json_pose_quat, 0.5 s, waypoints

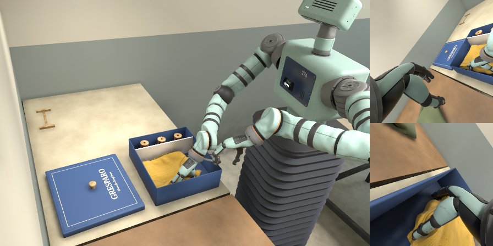R 515 45 19, 2 -3 -100, 94 35 1, 81, tips 13 -10 103, 18 89 104, 3 90 105. L 452 217 272, 14 -3 -99, -97 20 -14, 49, tips 12 -9 105, 18 -70 105, 3 -70 105. Base. Camera 876 903 923, -31 -78 -55, -95 31 8
{"right": {"position": [0.515, 0.045, 0.019], "rotation": [0.018, 0.569, 0.822, -0.005], "gripper": 0.081, "thumb": [0.013, -0.010, 0.103], "index": [0.018, 0.089, 0.104], "middle": [0.003, 0.090, 0.105]}, "left": {"position": [0.452, 0.217, 0.272], "rotation": [0.043, -0.631, 0.773, -0.055], "gripper": 0.049, "thumb": [0.012, -0.009, 0.105], "index": [0.018, -0.070, 0.105], "middle": [0.003, -0.070, 0.105]}, "base": [0.000, 0.000, 0.000]}

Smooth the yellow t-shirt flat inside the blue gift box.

{"right": {"position": [0.516, 0.037, 0.018], "rotation": [0.043, 0.543, 0.838, -0.018], "thumb": [0.012, -0.011, 0.103], "index": [0.018, 0.090, 0.104]}, "left": {"thumb": [0.013, -0.008, 0.105]}}
